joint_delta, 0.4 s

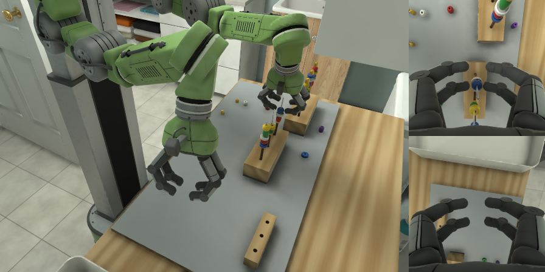R joints 14 -12 85 42 112 134 -80, 513 -387 208, 6 -33 -94, -98 -18 0, 24, tips 18 -21 130, 18 20 131, -18 20 130, -18 -20 130. L joints -24 19 59 23 113 136 -31, 572 58 149, 0 30 -96, 100 0 0, 24, tips 18 20 131, 18 -20 131, -18 -19 129, -18 19 129. Torso joints 793. Base. Camera 713 -689 649, -36 68 -64, 88 47 0

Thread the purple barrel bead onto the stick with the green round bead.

R500500500500500500500499t500500500i500500500m500500499r500500499 L500502510493493509492501t500500500i500500500m500500502r500501501 B500500500
